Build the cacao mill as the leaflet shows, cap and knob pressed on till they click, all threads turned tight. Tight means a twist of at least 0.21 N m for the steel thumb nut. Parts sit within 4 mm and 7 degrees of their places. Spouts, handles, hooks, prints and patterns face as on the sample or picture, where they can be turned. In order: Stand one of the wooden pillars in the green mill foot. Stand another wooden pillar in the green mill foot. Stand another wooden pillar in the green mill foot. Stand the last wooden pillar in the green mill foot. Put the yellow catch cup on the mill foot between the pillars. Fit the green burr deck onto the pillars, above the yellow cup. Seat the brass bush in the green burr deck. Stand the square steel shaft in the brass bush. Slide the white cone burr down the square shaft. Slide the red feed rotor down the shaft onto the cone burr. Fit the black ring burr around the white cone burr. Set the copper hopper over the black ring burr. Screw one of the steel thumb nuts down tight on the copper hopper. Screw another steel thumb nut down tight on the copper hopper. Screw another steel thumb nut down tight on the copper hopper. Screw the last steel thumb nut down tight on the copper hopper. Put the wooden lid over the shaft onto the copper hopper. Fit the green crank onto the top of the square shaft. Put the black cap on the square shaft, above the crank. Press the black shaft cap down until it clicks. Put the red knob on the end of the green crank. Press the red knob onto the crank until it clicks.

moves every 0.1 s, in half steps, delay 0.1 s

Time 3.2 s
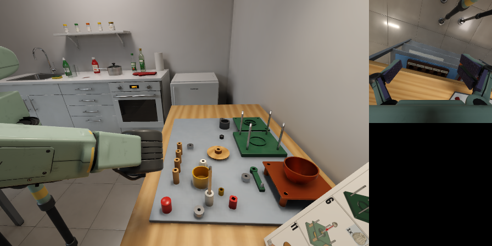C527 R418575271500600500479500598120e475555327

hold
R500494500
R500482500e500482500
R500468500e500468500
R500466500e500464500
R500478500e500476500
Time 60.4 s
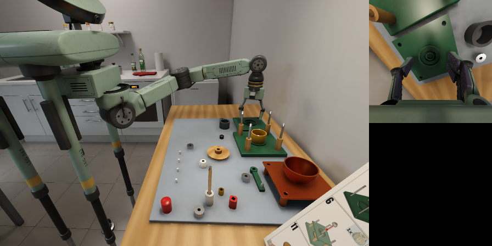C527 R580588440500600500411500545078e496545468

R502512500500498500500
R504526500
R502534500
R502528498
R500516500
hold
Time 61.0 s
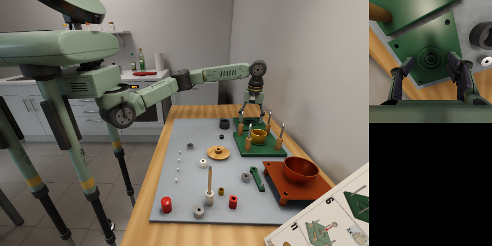C527 R581595440500600500411500545078e496548468

hold
R500500500500500500475
hold
hold
hold
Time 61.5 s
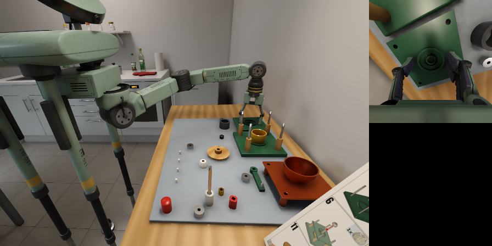C527 R581595440500600500411500545068e496548468

hold
hold
hold
hold
hold
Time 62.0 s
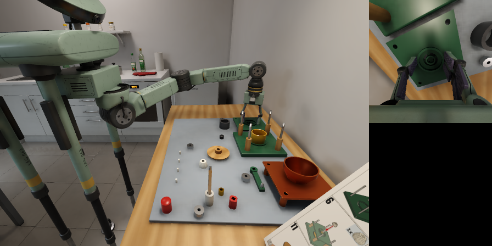C527 R581595440500600500411500545061e496548468

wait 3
R500486500
R500470500
R500442498
R500420498
R500408500
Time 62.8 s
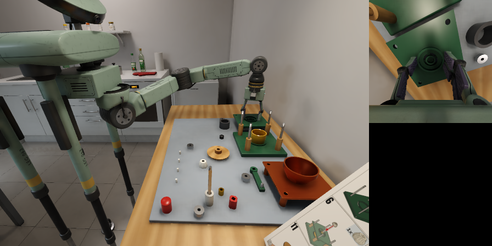C527 R581583440500600500411500545061e496543466

R498410500
R497406492
R495410478
R493428455
R490450431
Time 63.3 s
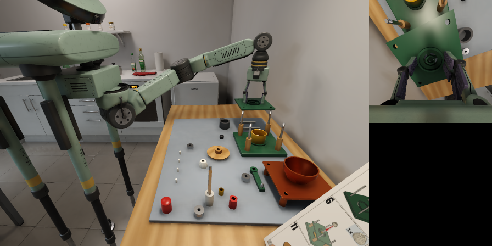C527 R580562434500600500410500545061e498532459

R485474409
R483486391
R482492387
R483492391
R485494409
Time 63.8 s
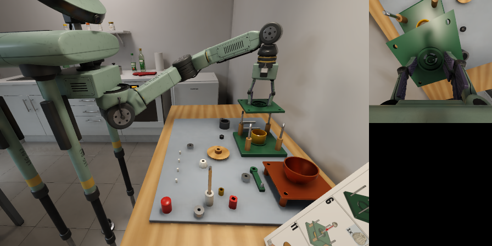C527 R576560410500600501410500545061e502529451

R487498427
R491508457
R495514476
R497512494
hold
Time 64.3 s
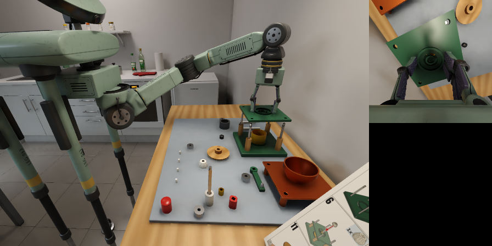C527 R574562399500600500411500545061e504530448

R500498502
hold
hold
hold
hold
R498502500
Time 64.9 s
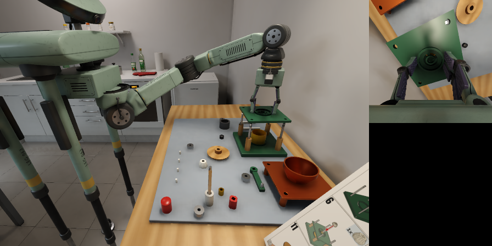C527 R574562399500600500411500545061e504530448

R498508500
R498514502
R500516502
R500522500
R500528500
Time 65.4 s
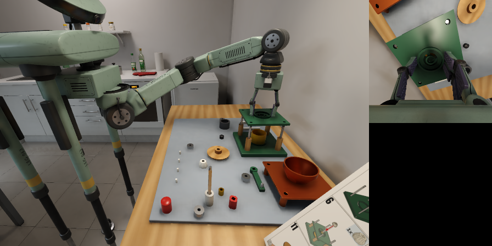C527 R574567399500600500410500545061e504532450

R500540500
R500550500
R500548500
R498536498
R498524500
